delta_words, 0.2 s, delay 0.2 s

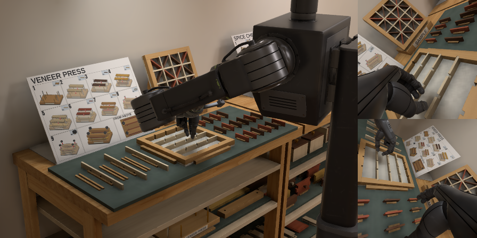R 238 541 1757, 0 100 0, -100 0 2, 81, tips 13 -11 103, 20 89 104, 5 90 105, -9 33 56, -18 32 50. L 41 629 1541, 1 100 1, 36 0 -93, 12, tips 13 -27 105, 20 -51 105, 5 -52 106, -8 -34 56, -18 -33 50. Base. Camera 705, 0 35 94, 100 0 0

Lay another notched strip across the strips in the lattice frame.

R right 0t500500500i500500500r500500500l500500500 L left 39 near 28 cw 19 close 1t499500500i500500500m500500500r500500500l500500500 B500500500
